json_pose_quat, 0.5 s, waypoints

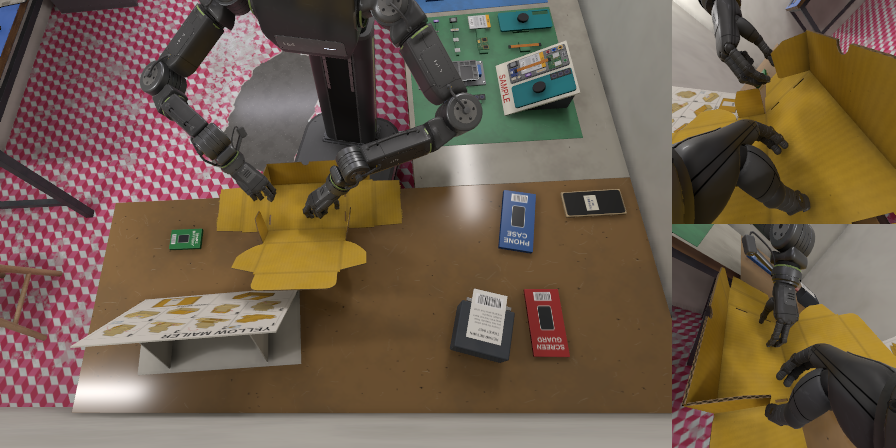R 508 -49 70, 2 3 -100, 41 91 4, 30, tips 13 18 105, 20 61 105, 5 61 105, -8 34 55, -18 33 50. L 506 112 15, 13 6 -99, -49 87 -1, 60, tips 13 -3 105, 20 -75 105, 6 -76 105, -8 -34 55, -18 -33 50. Base. Camera 935 375 1089, -34 -19 -92, -25 96 -11
{"right": {"position": [0.508, -0.049, 0.070], "rotation": [0.005, 0.210, 0.978, 0.018], "gripper": 0.030, "thumb": [0.013, 0.018, 0.105], "index": [0.020, 0.061, 0.105], "middle": [0.005, 0.061, 0.105], "ring": [-0.008, 0.034, 0.055], "little": [-0.018, 0.033, 0.050]}, "left": {"position": [0.506, 0.112, 0.015], "rotation": [0.070, -0.251, 0.966, 0.012], "gripper": 0.060, "thumb": [0.013, -0.003, 0.105], "index": [0.020, -0.075, 0.105], "middle": [0.006, -0.076, 0.105], "ring": [-0.008, -0.034, 0.055], "little": [-0.018, -0.033, 0.050]}, "base": [0.000, 0.000, 0.000]}

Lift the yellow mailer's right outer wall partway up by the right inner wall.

{"right": {"position": [0.481, -0.161, 0.092], "rotation": [0.009, 0.136, 0.972, 0.190], "index": [0.020, 0.060, 0.105]}, "left": {"position": [0.505, 0.113, 0.007], "rotation": [0.069, -0.250, 0.966, 0.011], "gripper": 0.063, "thumb": [0.016, 0.000, 0.104], "index": [0.021, -0.076, 0.106]}}
